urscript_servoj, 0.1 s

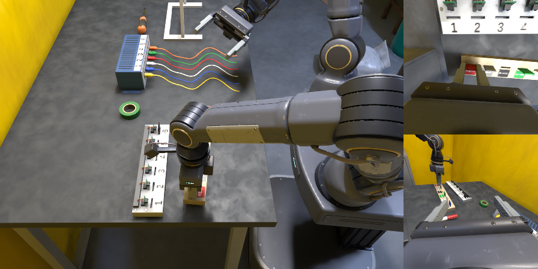R joints 27 11 0 124 79 65 19, 441 -177 979, 55 82 -15, 81 -49 31, 110. L joints 14 26 20 102 146 -59 25, 455 230 843, 1 0 -100, 1 -100 0, 25. Torso joints 402. Camera 393 639 1517, 7 -65 -76, -99 -10 0
servoj([0.4715, 0.1992, 0.0078, 2.1595, 1.3783, 1.1387, 0.3320]) # right
rq_move(0) # right
servoj([0.2439, 0.4556, 0.3530, 1.7872, 2.5459, -1.0242, 0.4302]) # left
rq_move(197) # left
set_torso([0.402])

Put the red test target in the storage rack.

servoj([0.2445, 0.4567, 0.3530, 1.7876, 2.5463, -1.0231, 0.4302]) # left
rq_move(165) # left
